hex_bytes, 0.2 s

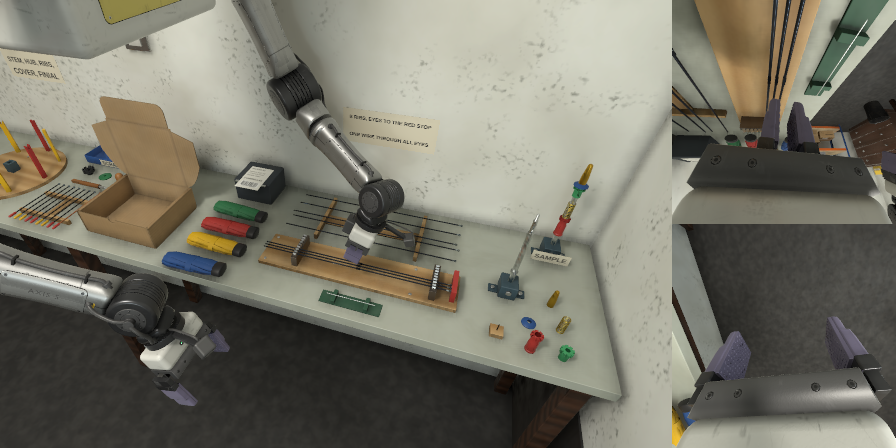R -238 644 356, 40 91 -14, -32 0 -95, 94. L 39 661 662, -31 95 1, -32 -10 -94, 13. Base. Camera 742, 0 65 76, 100 1 0

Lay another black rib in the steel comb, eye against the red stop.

8008008008008008000008DD86B7E371697E852DBD800800800
